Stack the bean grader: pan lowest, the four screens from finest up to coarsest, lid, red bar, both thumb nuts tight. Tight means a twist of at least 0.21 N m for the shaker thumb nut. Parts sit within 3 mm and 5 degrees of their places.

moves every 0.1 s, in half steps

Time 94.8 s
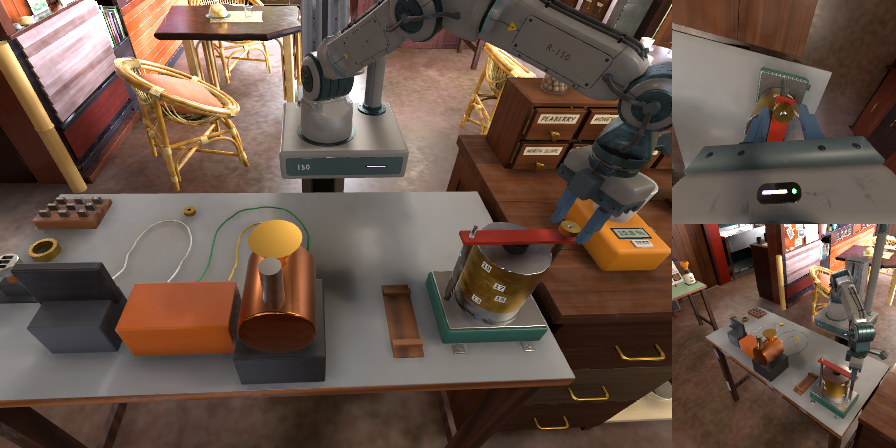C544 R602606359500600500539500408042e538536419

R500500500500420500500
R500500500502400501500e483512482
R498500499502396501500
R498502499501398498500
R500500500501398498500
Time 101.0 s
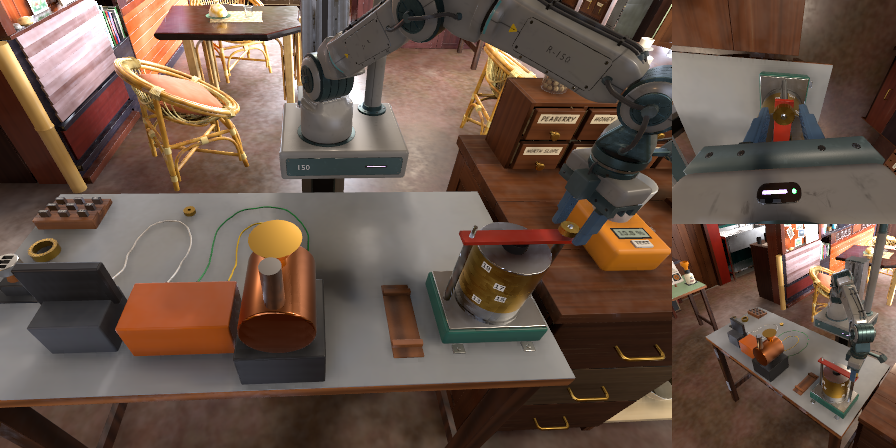C544 R603607359500600500524500403042e539536419

R498500499500434500500e488506487
R500500500500404500500
R498500499500394500500
R500500500500394500500
R500500500502394501500
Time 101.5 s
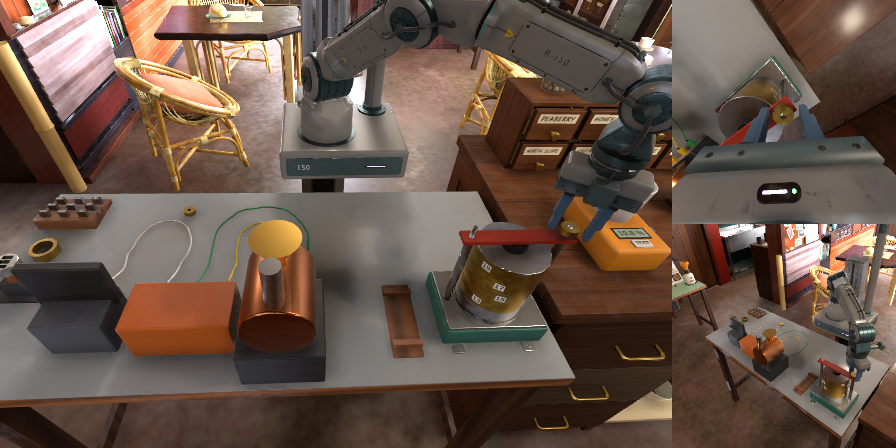C544 R602607359500600500591500459042e536538416

R500500500502394501500e485512483
R500500500501394498500
R498500499501394498500
R499500502500394500500
R500500500500394500500
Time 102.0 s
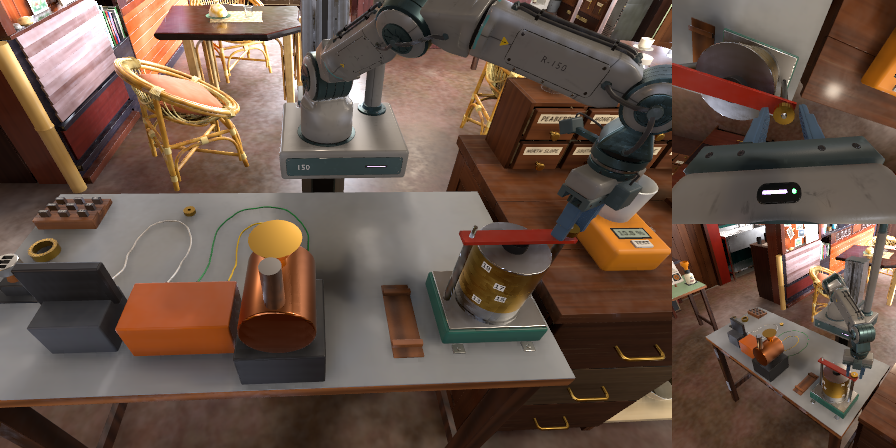C544 R602607359500600500584500554042e532540412

R500500500500394500500
R500500500500396500500e489516485
R500500500502396501500
R500500500502394501500
R500500500500394500500
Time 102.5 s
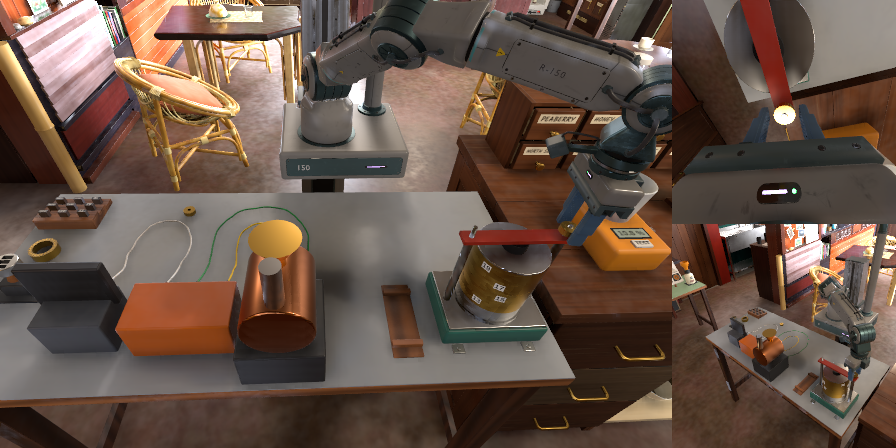C544 R602607359500600500500500600042e530544409

R499500502500394500500
R500500500500394500500e489516485
R500500500500394500500
R498500499501394498500
R500498500501394498500
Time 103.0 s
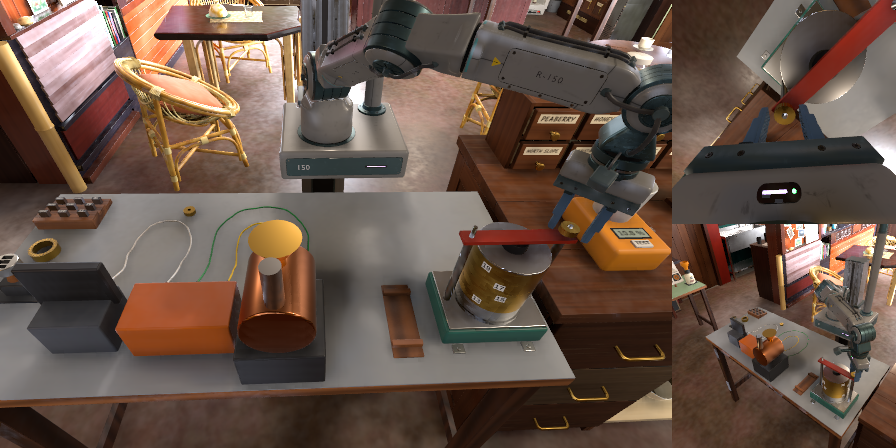C544 R602607359500600500416500554042e527547405

R500500500500394500500
R500500500500418500500
R500500500500460500500
hold
hold
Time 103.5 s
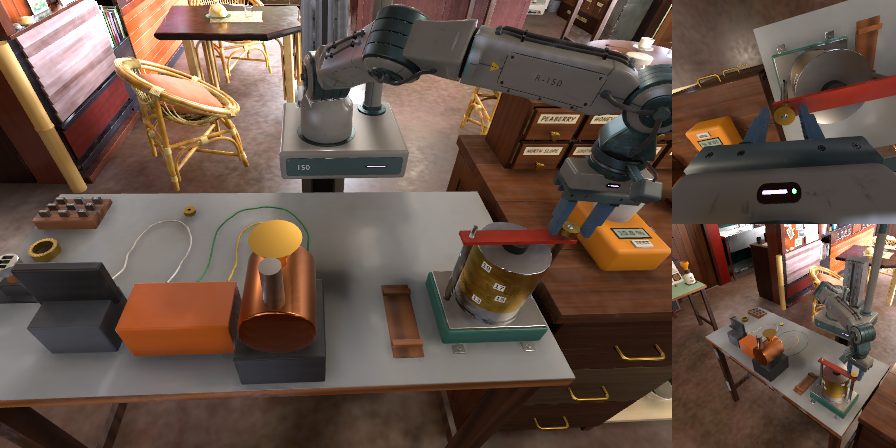C544 R602607359500600500400500509042e526549404

R500500500500502500460
R499500502500500500460
R499500502500500500469
hold
R502500501500524500500e501504498
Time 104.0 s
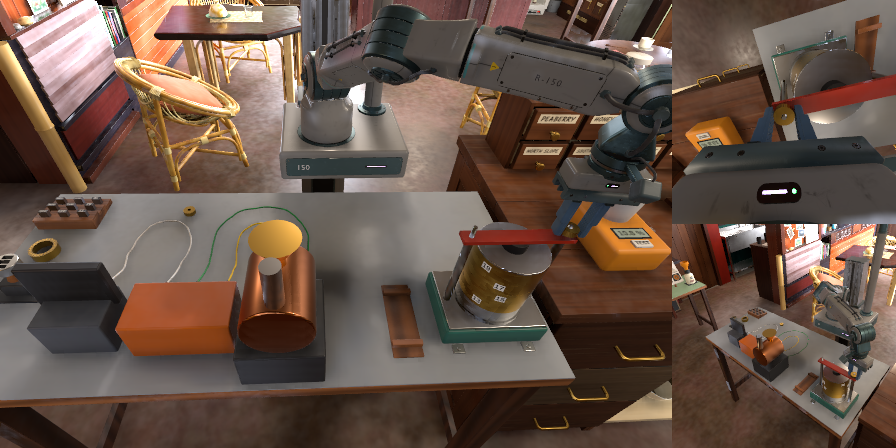C544 R602607359500600500401500512029e526549404

R502500501500566500500
R502500501500596500500
R502500501500606500500
R502500501500608500500
R502500501499608502500e507492509
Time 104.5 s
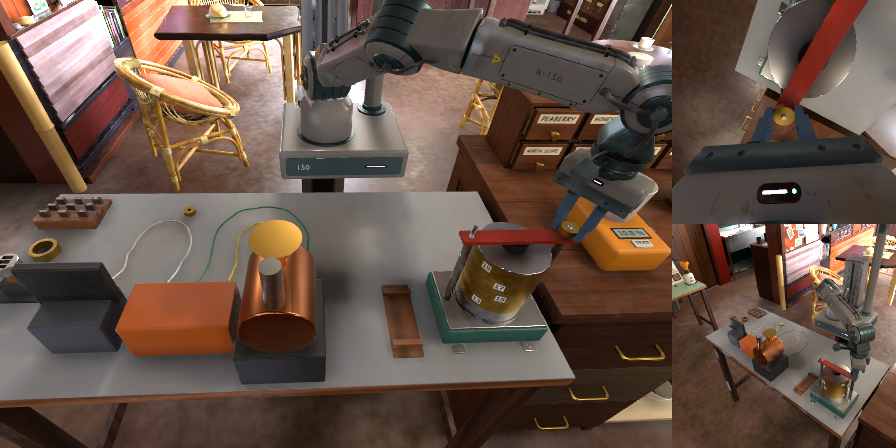C544 R602607359500600500448500585029e528546406

R502498501499606502500
R503498499500606500500
R503498499498608499500
R503498499498608499500
R503498499498606499500
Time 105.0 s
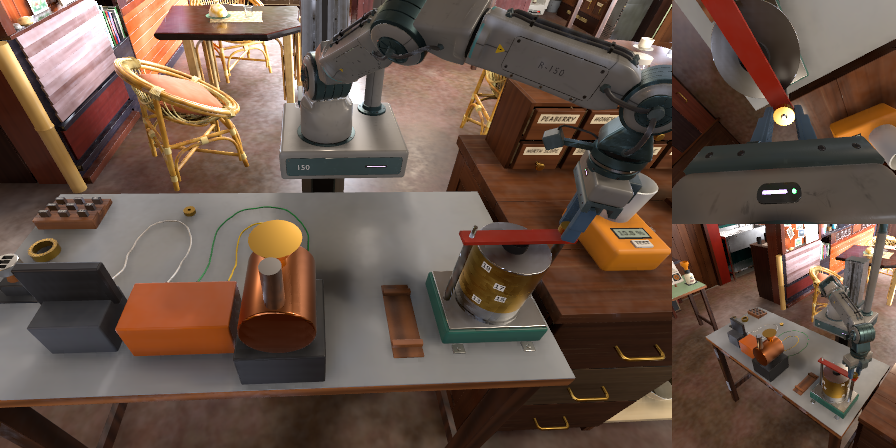C544 R602607359500600500544500590029e530543410

R503498499497606501500e511492511
R503498499499608502500
R503498499498608499500
R503498499498608499500
R501498498497608501500
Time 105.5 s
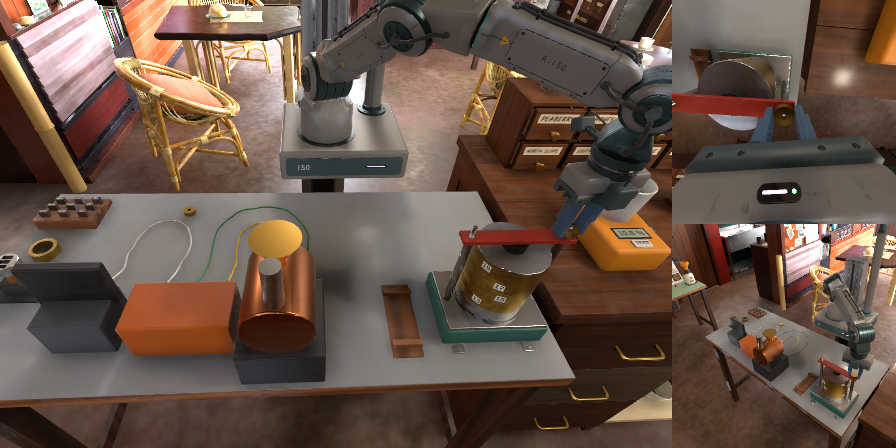C544 R602607359500600501599500511029e533540413

R501498498497606501500
R501498498499606502500
R501498498499606502500e511496509
R501498498499606502500
R501498498499608502500
